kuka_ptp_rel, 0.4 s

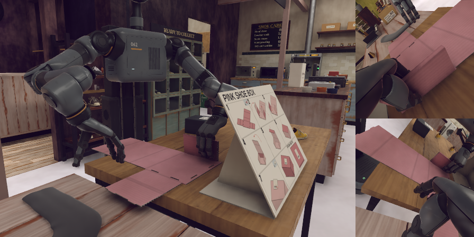R joints 10 59 -5 91 91 -90 -80, 478 -420 855, 0 -9 -100, 5 99 -9, 96, tips 17 -13 122, 29 106 123, 6 107 125, -18 107 121. L joints 51 14 -48 68 67 -66 -40, 593 -70 826, -1 6 -100, -8 99 6, 4, tips 17 -37 124, 24 -57 125, 6 -56 125, -13 -55 121. Torso joints 676. Base. Camera 1129 -696 1119, -72 66 -20, 67 74 1

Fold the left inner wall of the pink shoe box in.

R: PTP_REL {A1 -11.95, A2 4.03, A3 9.29, A4 0.57, A5 2.63, A6 1.27, A7 -3.42}
L: PTP_REL {A1 -1.77, A2 0.44, A3 -1.40, A4 5.40, A5 1.49, A6 -3.10, A7 -3.82}
L: GRIP(0.0)
L: SET_thumb({thumb_x 0.5, thumb_y -3.1, thumb_z -1.7})
L: SET_index({index_x 0.1, index_y 3.5, index_z -1.8})
L: SET_middle({middle_x 0.0, middle_y 0.9, middle_z -0.7})
L: SET_ring({ring_x 0.1, ring_y 0.0, ring_z -0.1})
